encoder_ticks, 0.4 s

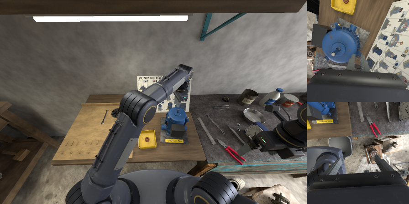R joints -28 -40 -23 115 -36 104 2, 173 -381 1172, 0 0 -100, 0 -100 0, 104. L joints -48 65 -14 43 -2 86 145, 504 -166 1076, -1 0 -100, 97 25 -1, 16. Torso joints 561. Base. Camera 52 -5 1575, 69 -2 -73, -3 -100 0
1727,1593,1781,3351,1639,3230,2065,104,1507,2792,1886,2533,2023,3028,3696,16,561,0,0,2048

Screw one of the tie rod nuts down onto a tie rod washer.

1727,1593,1781,3351,1639,3229,2065,104,1505,2787,1884,2542,2021,3021,3697,0,561,0,0,2048
